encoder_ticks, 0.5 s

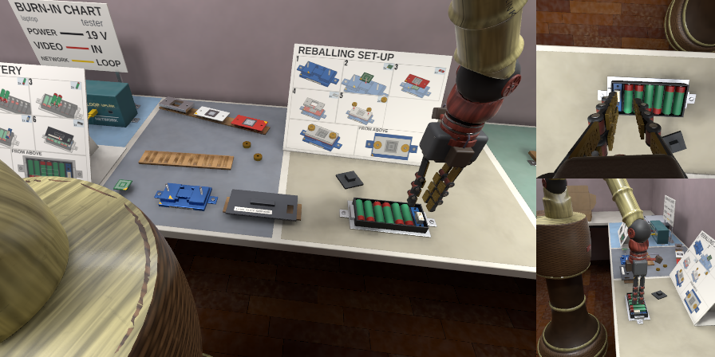R joints 38 50 21 69 -1 40 120, 573 -435 90, -2 0 -100, -38 93 0, 26. Torso joints 356. Base. Camera 19 -302 569, 67 28 -69, 41 -91 2
2485,2614,2291,2837,2035,2499,3418,26,356,0,0,2048

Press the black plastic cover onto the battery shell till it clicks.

2413,2467,2366,3012,2033,2402,3197,26,356,0,0,2048
